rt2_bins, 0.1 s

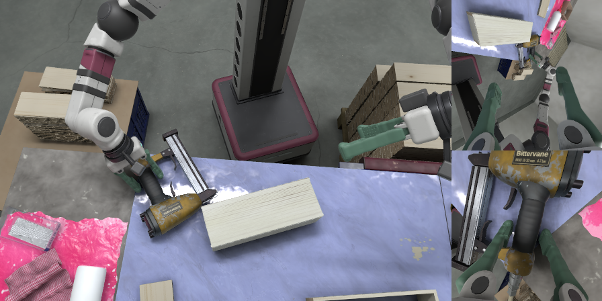R 373 -503 30, 37 25 -90, 24 -96 -17, 50. L 527 -106 343, -20 -70 -69, 39 -70 60, 100. Camera 697 -395 885, -37 12 -92, 28 96 1

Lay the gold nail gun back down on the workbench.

0 124 125 140 128 128 128 29 128 128 128 128 128 128 0
